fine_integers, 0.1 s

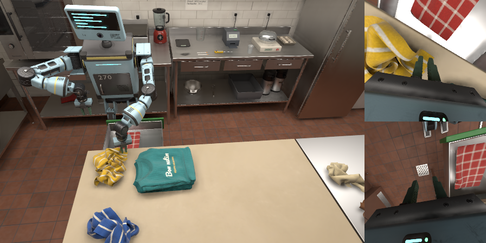R 273 -194 936, 2 0 -100, -1 100 0, 37. L 584 84 848, 1 -5 -100, -26 96 -5, 13. Base. Camera 1604 329 2004, -74 10 -67, 11 99 3
27273,-19401,93589,-230,31261,-1,3674,58399,8419,84818,-4098,31114,-762,1300,0,0,0

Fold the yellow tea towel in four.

27273,-19396,93576,-230,31263,-2,3674,58240,8423,84514,-1635,31361,-901,1300,-19,1,0
